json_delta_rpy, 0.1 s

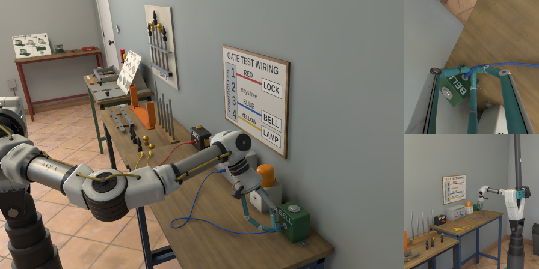R 785 -427 42, 37 -34 -86, -19 88 -43, 5, tips 0 -11 198, 7 6 197, -2 7 197. Base. Camera 390 -1188 720, 23 89 -39, 96 -27 -7

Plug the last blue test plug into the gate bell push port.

{"arm": {"position": {"x": 2.2, "y": 0.3, "z": 1.3}, "rotation": {"roll": -0.1, "pitch": -0.8, "yaw": 0.4}, "grip": 0.15, "thumb": {"thumb_x": 0.0, "thumb_y": 1.6, "thumb_z": -0.8}, "index": {"index_x": -2.3, "index_y": -0.9, "index_z": -1.7}, "middle": {"middle_x": 1.2, "middle_y": -1.1, "middle_z": -1.0}}}
